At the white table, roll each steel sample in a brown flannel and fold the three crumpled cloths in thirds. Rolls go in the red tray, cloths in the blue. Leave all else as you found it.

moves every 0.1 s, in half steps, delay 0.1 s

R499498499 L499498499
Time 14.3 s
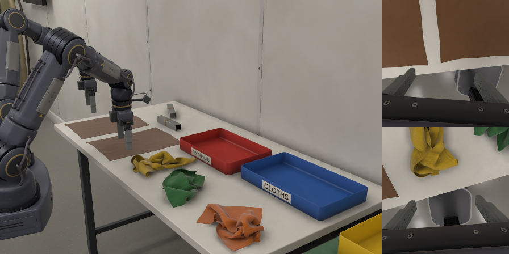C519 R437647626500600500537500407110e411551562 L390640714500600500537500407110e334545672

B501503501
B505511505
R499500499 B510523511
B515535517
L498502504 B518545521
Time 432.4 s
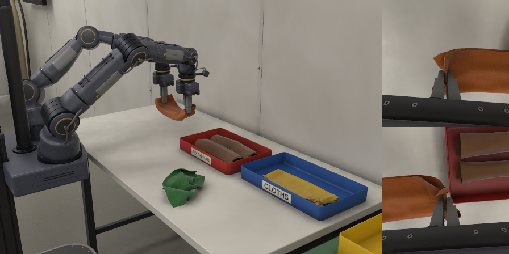C519 R493642701500600499555499417003e446566641 L466642743500600500555500417003e389568733

B500475500
R500500497 B500469500
B501462500
B501455500
B501450500
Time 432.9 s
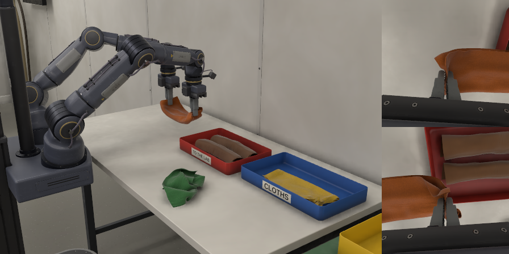C519 R501642690500600499555499417003e454566629 L473642731500600500555500417003e397568722

B500444500
B500439500
B500436500
B501432500
B501429500
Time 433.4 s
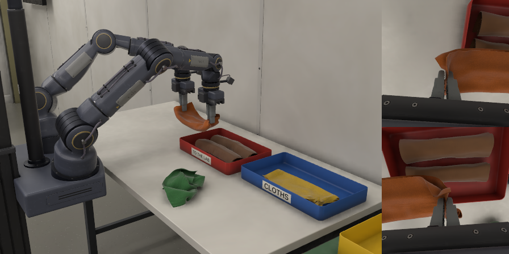C519 R517642665500600500555499417003e470566604 L490642706500600500555500417003e413568697

B501428500
B501426500
B501425500
B500426499
B500425500
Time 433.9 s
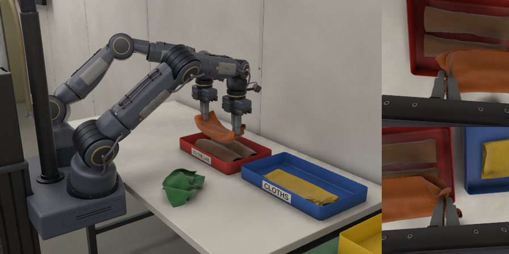C519 R539642633500600500555500417003e491566572 L511642674500600500555500417003e435568665

B501425500
B501430500
B501432500
B500436500
B500438500
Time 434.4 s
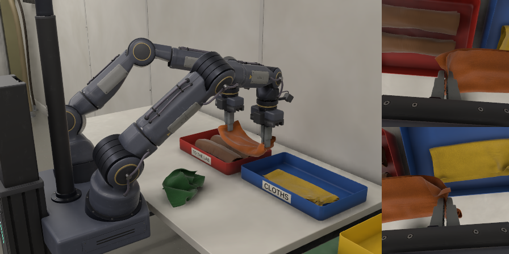C519 R560642601500600500555500417003e512566541 L533642642500600500555501417003e456568634

B500443500
B501449500
B501456499
B500461500
B500467500
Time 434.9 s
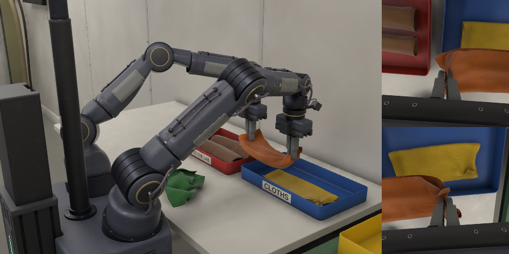C519 R576642577500600500555500416003e528566517 L548642619500600500555501417003e472568610

B500474500
B500481500
B500489500
hold
hold
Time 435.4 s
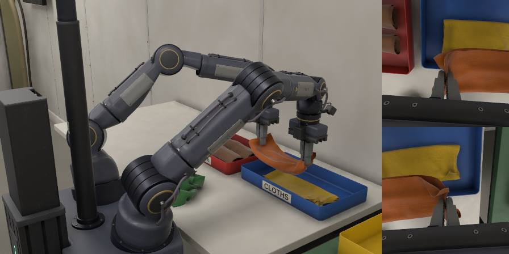C519 R583642567500600500555500417003e535566506 L555642608500600500555501417003e478568599

hold
hold
R501500499 L500500500
R517508506 L515508507
R534518512 L532518513
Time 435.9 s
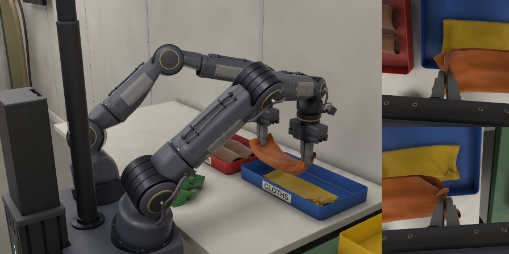C519 R583642567500600500555500416003e535566506 L555642608500600500555500417003e479568599

R541526514 L539526512
R538526511 L538528511
R532526508 L532528511
R528528509 L525530509
R522532509 L521532508
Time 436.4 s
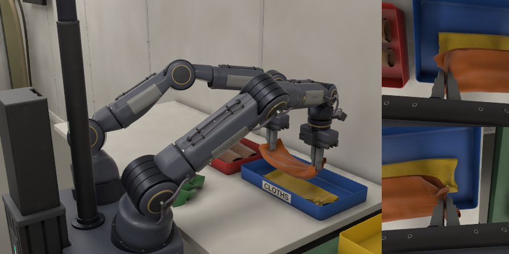C519 R592649570500600500555500416003e540575513 L565649611499600500555500417003e488581599

R517532506 L515534505
R510534502 L508536503
R504540502 L506540503
R504546502 L504544502
R503546503 L503546500
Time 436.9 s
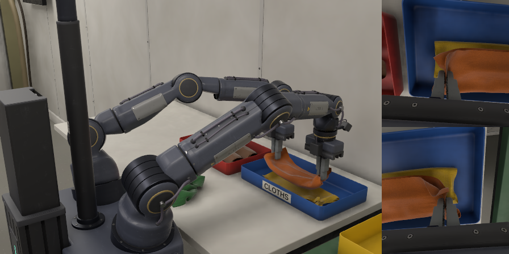C519 R597658571500600500555500416003e543582516 L569658613499600500555500417003e492591599

R501540501 L500542500
R500536500 L499538501
R499530499 L497530500
R497524500 L497524500
R496520498 L497518500
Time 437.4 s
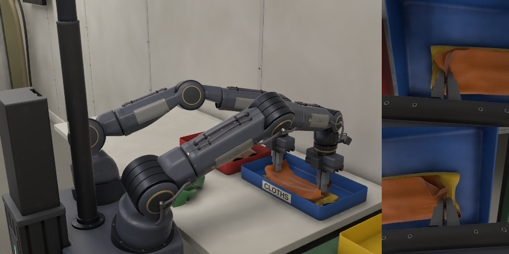C519 R598669572500600500555500416003e545588518 L570669613499600500555500417003e494596599

R499518499 L497518500
R499514499 L497514500
R497510500 L496510501
R497504500 L496504501
hold
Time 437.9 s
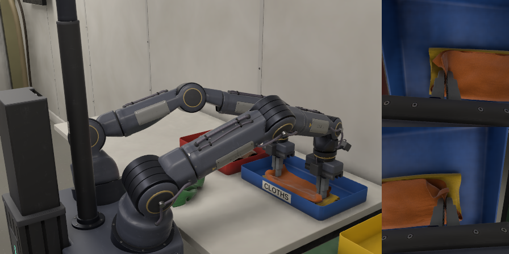C519 R598674571500600500555500417003e546590518 L570674613500600500555500417003e495598599

hold
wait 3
R496496501 L496500498
hold
L494498500
hold
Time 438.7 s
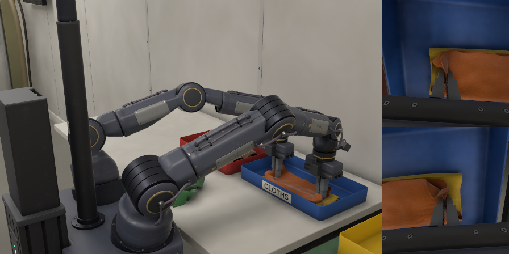C519 R598674572500600500555500417003e546590518 L570674613500600500555500417003e495598599

hold
R499498499500500500514 L497500500499500499515
R500498497500500500526 L496500501499500499527
R500500494 L493498504
R502500490500500500540 L491498508500500500537
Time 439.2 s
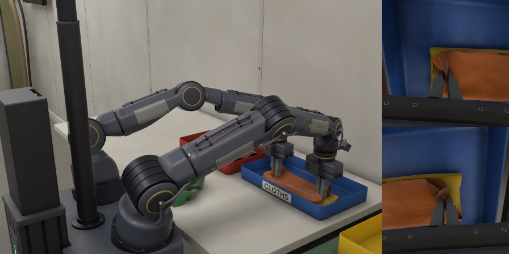C519 R598674571500600500555500416010e546590518 L570674613500600500555500417014e494597600

R505498487 L490498510
R506496489 L490498513
R506496489 L490498513
R506498489 L488498511
hold
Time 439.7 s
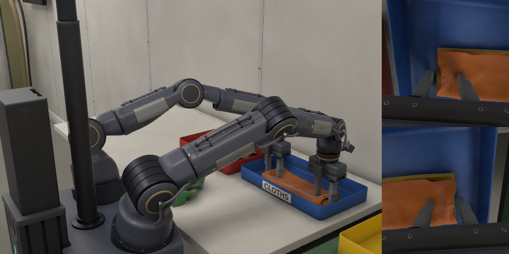C519 R600674568500600500555500416043e546590516 L568674616500600500555500417044e493595602

R499496496 L496496501
R496488498 L497488500
R496478498 L494478500
R494464497 L493464498
R493454496 L492456497
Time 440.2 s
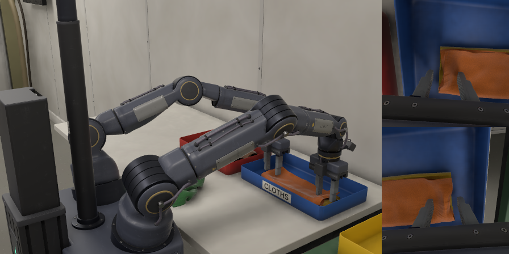C519 R600671568500600500555500416043e546589516 L567671617500600500555500417044e492593602

R492450494 L490450496
R489448494 L489448494
R485440493e489472483 L483440491
R480434488 L479436487
R478430483500500500500 L476428484
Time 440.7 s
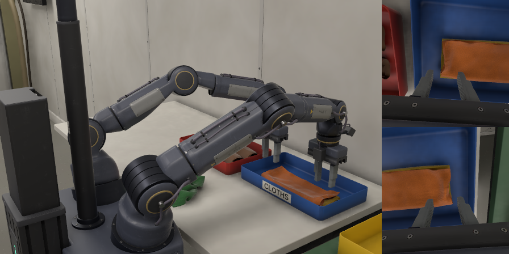C519 R597657566500600500555500417043e544581513 L564658615500600500555500417044e489585602

R475432485 L475432485
R483456491 L482456493
R492482497
hold
hold
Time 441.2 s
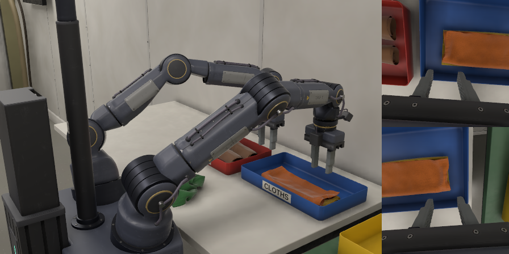C519 R594646564500600500555500417043e540573508 L561647613500600500555500417044e484575600

R457480508500500500497 L459480503500500500497
R418464515 L421462507
R395452517 L401450509
R396456516 L401456509
R398464518 L405464511
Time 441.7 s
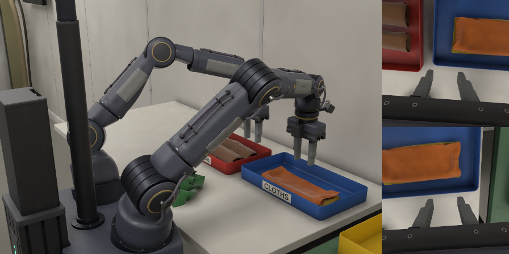C519 R578639566501600500555500417040e534564505 L546640614501600500555499417042e472563603

R402470516500500500497 L408470508501500501497
R403476515 L408478505
R401482512501500501497 L408484502500500500497
R402492511 L411492502
R404496509e476482492 L411496502
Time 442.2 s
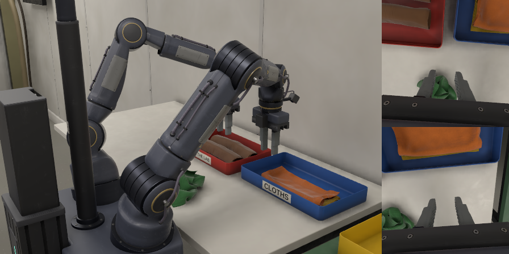C519 R552633570500600500555500417034e523553501 L522634616501600500555500417035e451548604

R406498509 L412498501
R408500508 L415498498
R405500508 L414498497
R406498506 L415498498
R406498506 L414498497
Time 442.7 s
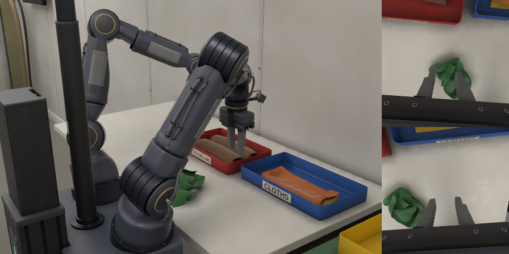C519 R528633573500600500555500417034e515548500 L499634616501600500555500417035e431542604

R407498504 L415498495
R408498502 L417498494
R408498502 L418500493
R411500502 L418500493
R417500500 L424498493
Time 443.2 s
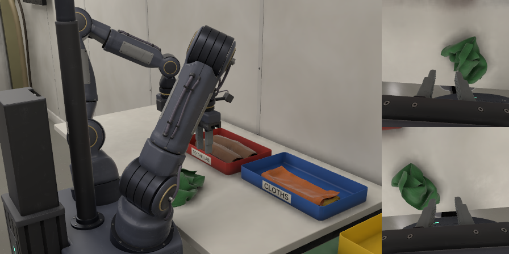C519 R504633574500600500555500417034e508545501 L478634615501600500555500417035e410540601

R446500499 L452498493
R482498498
hold
hold
L499498499
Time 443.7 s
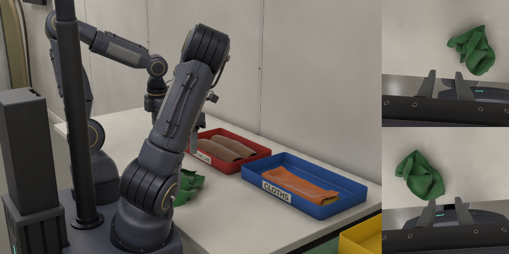C519 R495633574500600500555500417034e506544502 L470634614500600500555500417035e400541599

hold
hold
L500498497
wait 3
R515500464500484500500 L513498488508504506500
R531500431500470500500 L529498475517508509500
R541498416500462500500 L537498470520510512500
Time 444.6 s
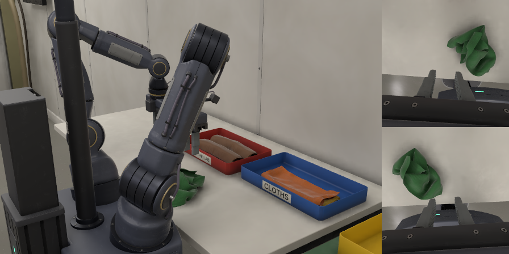C519 R497633570500600500561500421034e506543500 L471633613498600504553504416035e402541600

R539498422500462500500 L535498472520512512500
R534498429500462500500 L532498475520512512500
R531498431499462499500 L532500475520510509497
R528498437499462499500 L532502478520510509500
R527500441500464500500 L532506481521510508500
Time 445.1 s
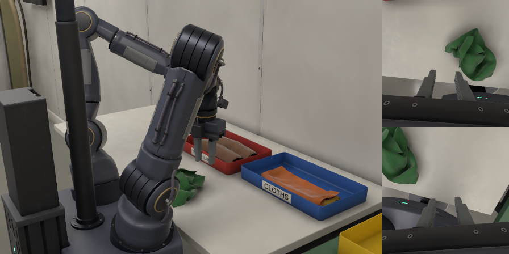C519 R507633550500600500584500446034e501542481 L481633606489597522544525413035e417540601

R525502445500464500500 L532512481521508508500
R524502450499464499500 L530516479520508506497
R524502452499462499500 L529522481518508507500
R521504455500464500500 L527528482518508507497
R519506457500464500500 L527534482521508508500
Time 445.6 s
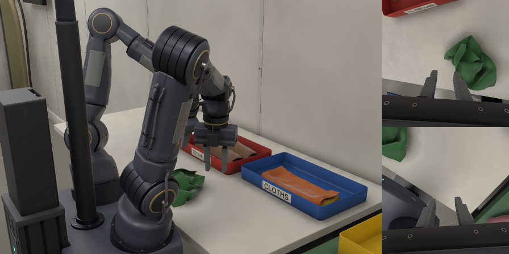C519 R514634537500600500597500477034e493541470 L489638601485590540535543417026e434540597

R518510458499464499500 L527536482521510508500
R518510461499464499500 L527540485521510508500
R515510466500464500500 L526544486520508506500
R513512471500464500500 L524548488520508506500
R512512475500466500500 L523546489517508506500
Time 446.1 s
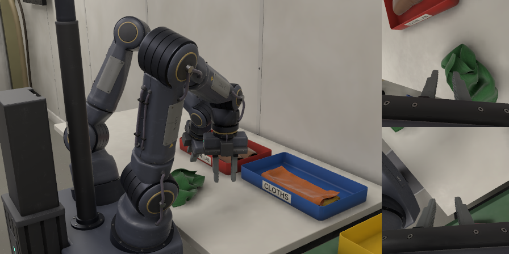C519 R519637527500600500600500509034e487541466 L497649597482580558525560424026e455546588

R506508483499480499500 L513530493511506503500
L503510497504502502500
L497500500
R497498503500500500500
hold
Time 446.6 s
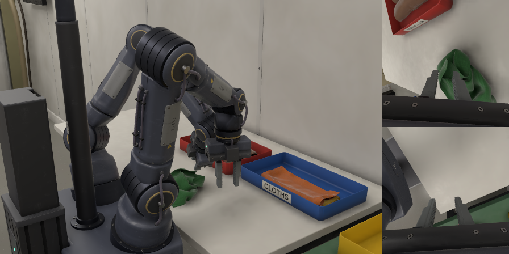C519 R520638524500600500598500521034e486541466 L500654596482575563520566428026e464551582

hold
R497498500
hold
R496498501
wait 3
L495518515
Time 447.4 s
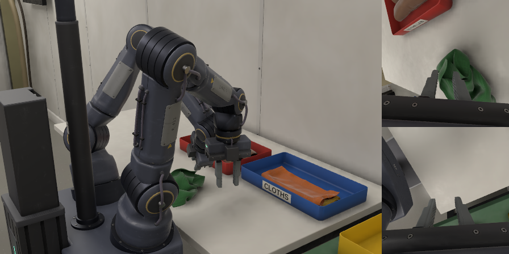C519 R520638524500600500598500521034e486541466 L500654596482575563520566428026e464551582

L494538528
L492542532
L492536527
L492528521
L493522518
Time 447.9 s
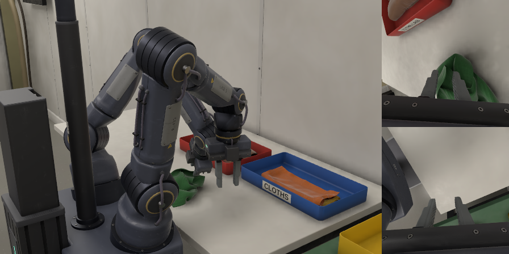C519 R520638524500600500598500521034e486541466 L498663602482575563520566428026e468554583

L494518517
L495516515
L496512510
L496506507
hold
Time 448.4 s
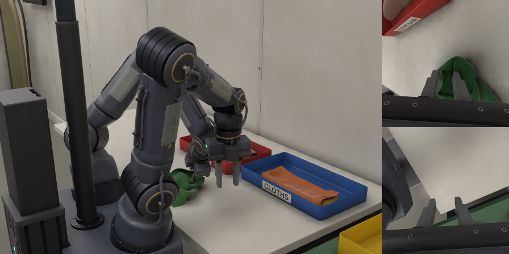C519 R520638524500600500598500521034e486541466 L498667606482575563521566428026e471556584

hold
L497500500500500500495
hold
hold
L499498501500500500495
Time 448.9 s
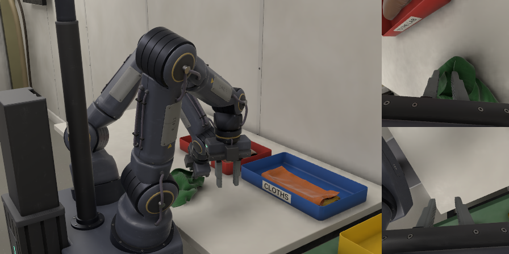C519 R520638524500600500598500521034e486541466 L497667606482575563520566428021e471556584

hold
L500500500500500500495
L499500499
L497500500501500499497
L497498500
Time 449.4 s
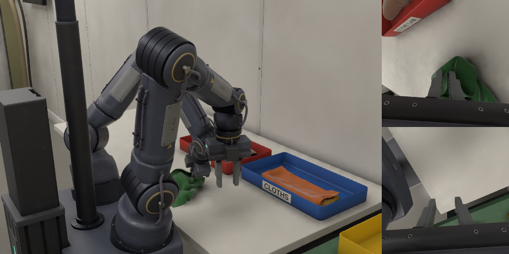C519 R520638524500600500598500521034e486541466 L498668606482575563520566428007e471556584

L497498500500500500497
hold
hold
hold
L497500500499500499497
hold
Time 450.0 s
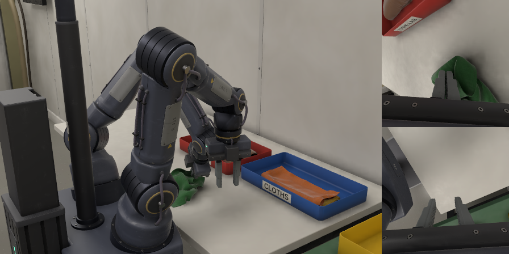C519 R520638524500600500598500521034e486541466 L497667606482575564521566428002e471556584

hold
L500498500500500500504
hold
hold
hold
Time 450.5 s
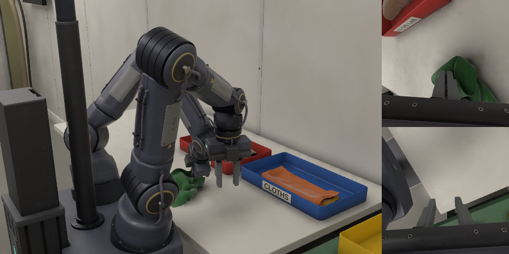C519 R520638524500600500598500521034e486541466 L498667606482575563521566427002e471556585

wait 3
L497500500
hold
hold
L499500501
hold
hold
R490500510500494500500 L496492504486496494500
R480502519500488500500 L493486507471492489500
R474504528500486500500 L491484511463490488500
R471506530500486500500 L491486511463490488500
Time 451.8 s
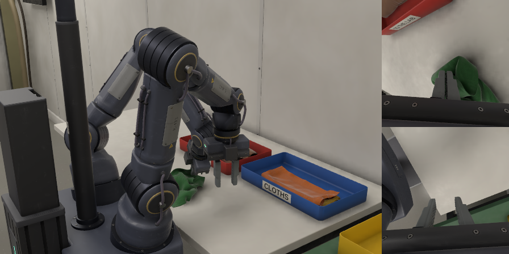C519 R519639526500600500597500525034e487541466 L497666607483582555525558422002e466553590

R468508536501486499500 L491488508463490488500
R465510542501486499500 L490488507465490486500
R461510546501488499500 L491488508468490487500
R456512553500488500500 L493488510472490488500
R454514556500486500500 L491488511475490488500
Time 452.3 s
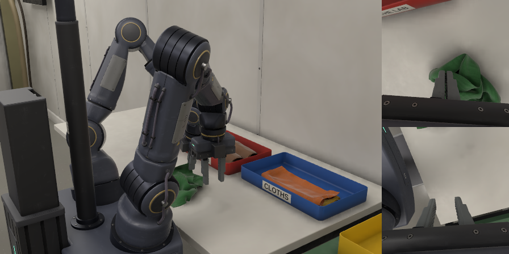C519 R510641536501600500593499537034e494541471 L495663610490596525537527411002e450548605

R453516558501486499500e551508556 L490490513476490487500
R453516558501486499500 L488490511476490487500
R453518558501486499500 L490492507475490488500
R456520553501486499500 L494494503475490488500
R459520547501488499500 L499494501478490488500
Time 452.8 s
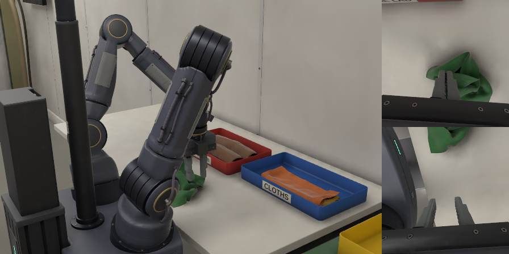C519 R499645551502600501588498548034e506543487 L493661613500600502547502412002e437547612

R465522542500492500500 L499496501486494494500
R468524539501494501500 L499498499494498497500
R468528536501496501500
R470528535501496499500
R472530532501496499500 L499498499
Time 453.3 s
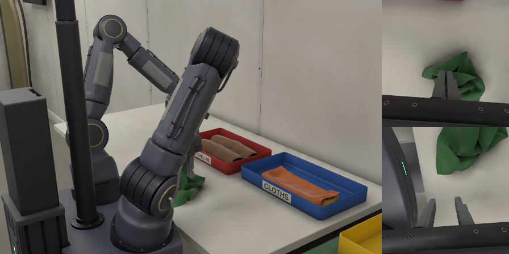C519 R489652563502600501584498555034e511546504 L493660613506599491551490414002e433548615

R475534529
R477536528500496500500
R478534524
R486522514
hold
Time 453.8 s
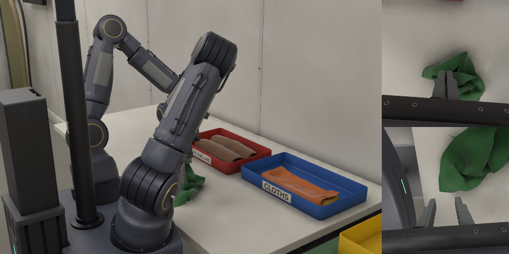C519 R483661571502600501582498558034e511551519 L493660613505599492551490414002e433548615

hold
hold
hold
hold
R501500499 L500500497
R503500497
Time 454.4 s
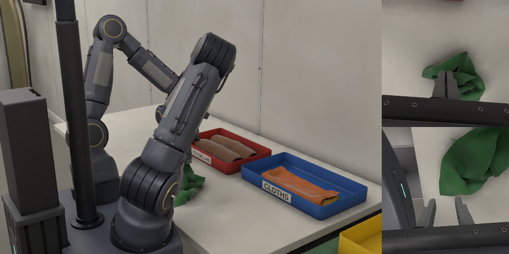C519 R482662572502600501582498558034e510551521 L493660613505599492551490414002e433548615

L499498496
hold
hold
R497518497
R497538497500504500500
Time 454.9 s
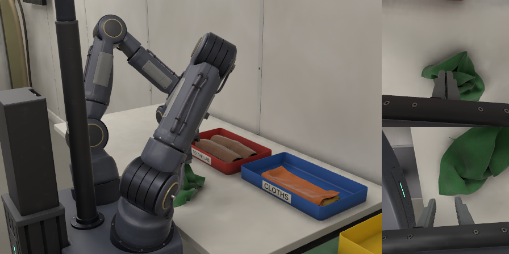C519 R483662572502600501582498557034e511551520 L493660613505599492551490414002e433548615

R496546498500506500500
R496540498501506501500
R497536497503506500500
R499530496501506499500
R497524497
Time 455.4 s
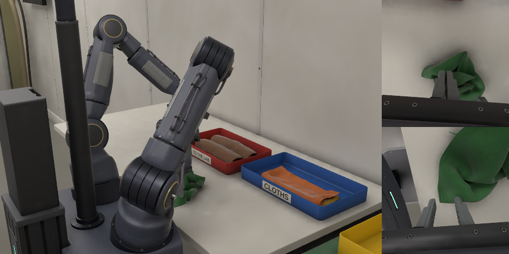C519 R482673571502600502585498553034e510555528 L493660613505599492551490414002e433548615

R499522499
R500518497
R499512499
R499506499
hold
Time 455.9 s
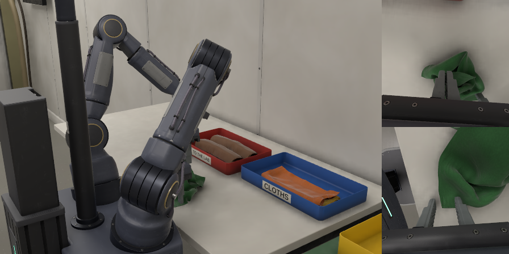C519 R482678571502600501585497553034e509557533 L493660613505599492551490414002e433548615

hold
R499500499500500500497
hold
R499502499
R499502499500500500496
R500500497500500500497
R501502499500500500497
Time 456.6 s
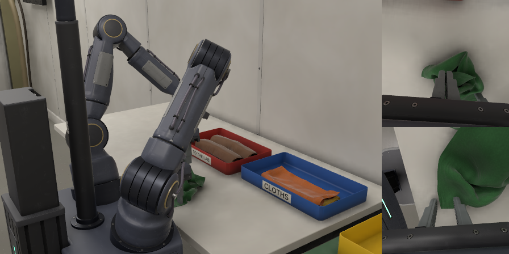C519 R482678571503600501585497553028e509557533 L493660613505599492551490414002e433548615

R503502500500500500497
R504502502500500500497
R504502502500500500497
R504502502499500501497
R506502500499500501497
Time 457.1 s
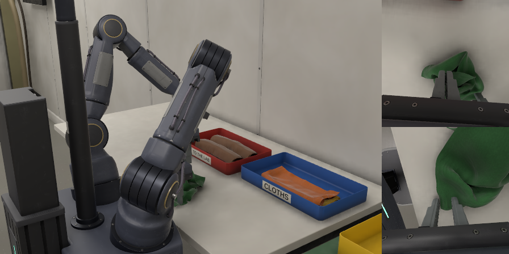C519 R483678572503600501585497553021e509557533 L493660613505599492551490414002e433548615

R506502500501500501497
R506502500501500501497
R507502502500500500497
R508502503500500500497
R506502503500500500497
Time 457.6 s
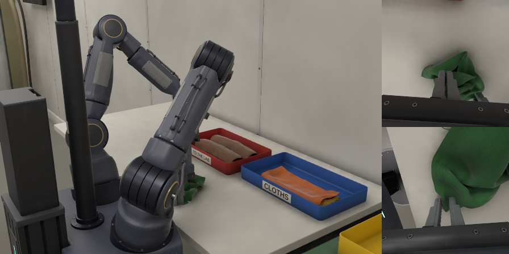C519 R485678573502600501585498553013e511558532 L493660613505599492551490414002e433548615

R504502502500500500497
R501502499500500500497
hold
R500502497500500500497
hold
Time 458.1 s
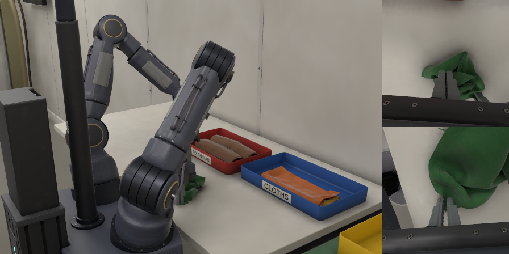C519 R485678573502600501585498553002e511558532 L493660613505599492551490414002e433548615

hold
hold
R502484496 L497486503501486501500
R504466493500498500507 L493472507501474504500
R506454492501496499500 L491462508501468504500
R509450492 L491460508504468504500
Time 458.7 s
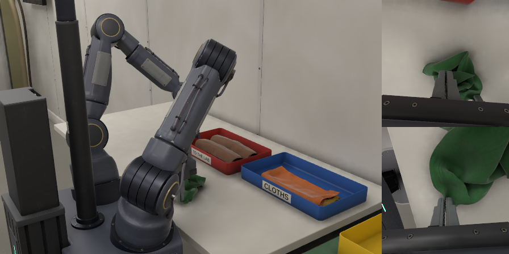C519 R486674573502600501584498553002e512556529 L492657614505600493561491421002e431546614

R511448492500498500500 L491460505504468504500
R513448490500498500500 L491458505503468503500
R514444492501498499500 L493456504501468501500
R517440492 L491454505503470500500
R523440489502500496500 L490454504504470499500
